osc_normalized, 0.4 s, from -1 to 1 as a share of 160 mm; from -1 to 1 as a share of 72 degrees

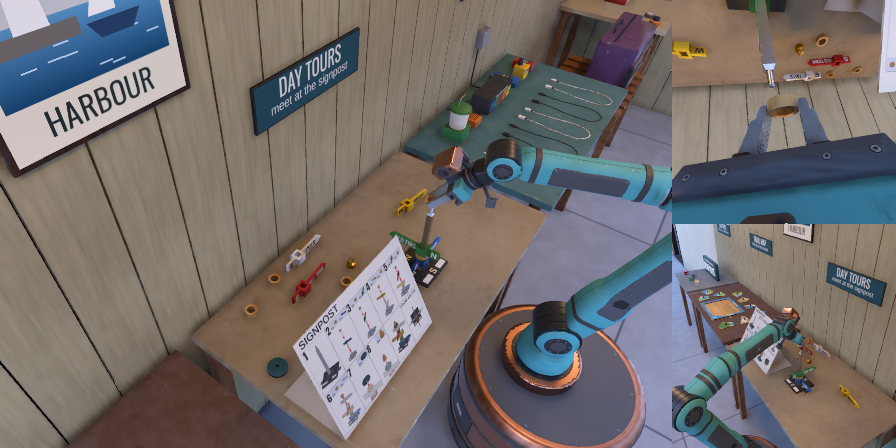R 484 174 290, 62 22 -76, -33 94 0, 34. Base. Camera 77 1174 1203, 43 -58 -70, -79 -61 2

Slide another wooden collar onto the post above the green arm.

[0.022, -0.036, -0.059, -0.003, -0.001, -0.025, 0.55, 0.000, 0.000, 0.000]
